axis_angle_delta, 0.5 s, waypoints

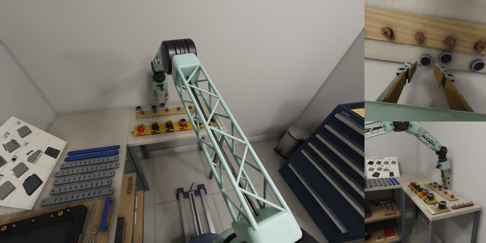R 1137 192 62, 24 0 -97, 0 100 0, 62. Base. Camera 62 196 780, 72 -13 -68, -17 -99 0

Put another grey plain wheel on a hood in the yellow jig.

position: 0.0 0.0 -3.0
